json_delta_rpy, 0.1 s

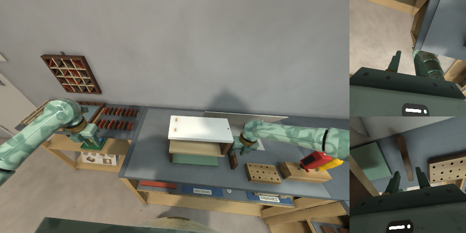R 461 -299 115, 1 0 -100, -1 -100 0, 42. L 386 404 237, 1 0 -100, 0 -100 0, 36. Base. Head 5 46. Camera 106 7 733, 70 6 -72, 8 -100 0

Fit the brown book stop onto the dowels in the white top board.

{"right": {"position": {"x": -0.9, "y": 0.0, "z": -6.9}, "rotation": {"roll": 0.0, "pitch": 0.5, "yaw": 0.0}}}
